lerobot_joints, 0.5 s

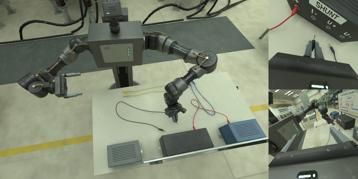R joints 44 52 -3 121 -61 50 -88, 393 -216 1178, -15 99 -7, 98 13 -16, 110. L joints 109 43 -128 118 -65 -31 6, 556 372 878, 49 23 -84, 42 -91 0, 11. Torso joints 677. Base. Camera 819 74 1828, -49 2 -87, 7 100 -1
{"right_j1.pos": 44.2, "right_j2.pos": 52.5, "right_j3.pos": -2.6, "right_j4.pos": 121.4, "right_j5.pos": -60.9, "right_j6.pos": 49.6, "right_j7.pos": -87.7, "right_grip.pos": 100, "left_j1.pos": 109.0, "left_j2.pos": 43.2, "left_j3.pos": -128.0, "left_j4.pos": 117.5, "left_j5.pos": -65.2, "left_j6.pos": -31.2, "left_j7.pos": 5.6, "left_grip.pos": 10, "t1.pos": 677.1, "forward.pos": 0.0, "left.pos": 0.0, "turn_left.pos": 0.0}

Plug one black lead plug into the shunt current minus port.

{"right_j1.pos": 44.3, "right_j2.pos": 52.5, "right_j3.pos": -2.7, "right_j4.pos": 121.2, "right_j5.pos": -61.0, "right_j6.pos": 49.6, "right_j7.pos": -87.9, "right_grip.pos": 100, "left_j1.pos": 104.4, "left_j2.pos": 60.6, "left_j3.pos": -121.8, "left_j4.pos": 112.9, "left_j5.pos": -50.2, "left_j6.pos": -27.9, "left_j7.pos": -38.3, "left_grip.pos": 0, "t1.pos": 677.0, "forward.pos": -0.1, "left.pos": 0.0, "turn_left.pos": 0.0}
